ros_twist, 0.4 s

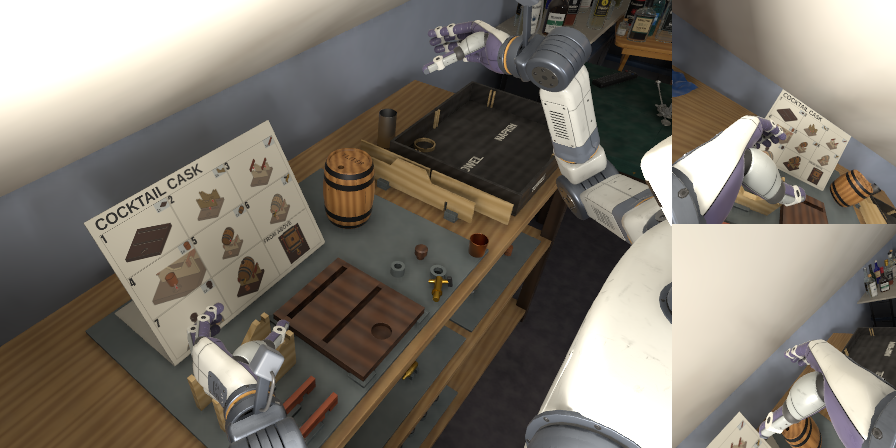R 551 -351 1272, 84 40 -37, 46 -89 8, 96, tips 15 -12 123, 21 106 124, 4 106 125, -13 107 122, -28 104 102. L 490 178 1091, 41 -86 -30, -90 -43 -2, 78, tips 15 0 124, 21 -91 125, 4 -94 125, -13 -95 122, -28 -94 107. Camera 118 442 1653, 48 -58 -66, -77 -63 0

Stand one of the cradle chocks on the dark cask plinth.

right_twist: {linear: {x: -0.025, y: -0.006, z: -0.075}, angular: {x: -0.40, y: 0.34, z: 0.46}}
right_gripper: {position: 0.096}
right_thumb: {thumb_x: 0.000, thumb_y: 0.000, thumb_z: 0.000}
right_index: {index_x: 0.000, index_y: 0.000, index_z: 0.000}
right_middle: {middle_x: 0.000, middle_y: 0.000, middle_z: 0.000}
right_ring: {ring_x: 0.000, ring_y: 0.000, ring_z: 0.000}
right_little: {little_x: 0.000, little_y: 0.000, little_z: 0.000}
left_twist: {linear: {x: 0.071, y: 0.026, z: -0.094}, angular: {x: 0.51, y: 0.15, z: -0.32}}
left_gripper: {position: 0.041}
left_thumb: {thumb_x: 0.000, thumb_y: -0.036, thumb_z: -0.001}
left_index: {index_x: 0.000, index_y: 0.042, index_z: 0.001}
left_middle: {middle_x: 0.000, middle_y: 0.042, middle_z: 0.000}
left_ring: {ring_x: 0.000, ring_y: 0.043, ring_z: 0.000}
left_little: {little_x: 0.003, little_y: 0.043, little_z: 0.005}
